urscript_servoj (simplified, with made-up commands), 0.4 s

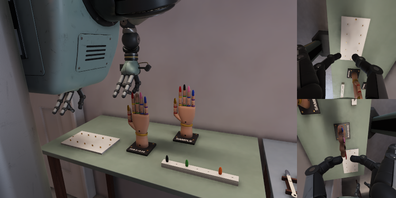R joints 107 5 -111 99 -68 19 4, 447 31 268, -10 0 -100, -100 1 10, 16, tips 0 -18 129, 23 102 130, 0 16 130, -23 98 133. L joints 108 63 -127 133 -69 -8 -25, 366 300 203, 0 0 -100, 100 -1 0, 27, tips 0 23 145, 23 -101 131, 0 -21 147, -23 -100 131. Torso joints 844. Base. Camera -251 -394 473, 86 43 -27, 43 -90 -5
right: servoj([1.8702, 0.0831, -1.9410, 1.7209, -1.1782, 0.3399, 0.0729])
right: rq_move(222)
right: set_thumb([0.000, -0.018, 0.129])
right: set_index([0.023, 0.102, 0.130])
right: set_middle([0.000, 0.016, 0.130])
right: set_ring([-0.023, 0.098, 0.133])
left: servoj([1.8875, 1.1006, -2.2140, 2.3145, -1.2065, -0.1326, -0.4326])
left: rq_move(201)
left: set_thumb([0.000, 0.023, 0.145])
left: set_index([0.023, -0.101, 0.131])
left: set_middle([0.000, -0.021, 0.147])
left: set_ring([-0.023, -0.100, 0.131])
set_torso([0.844])
set_base([0.000, 0.000, 0.0000])

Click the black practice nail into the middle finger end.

right: servoj([1.8741, 0.0878, -1.9382, 1.7268, -1.1807, 0.3420, 0.0739])
right: set_index([0.023, 0.102, 0.129])
right: set_ring([-0.023, 0.103, 0.130])
left: set_thumb([0.000, 0.023, 0.144])
left: set_index([0.023, -0.103, 0.129])
left: set_middle([0.000, -0.021, 0.146])
left: set_ring([-0.023, -0.103, 0.128])
set_base([0.000, 0.000, -0.0002])
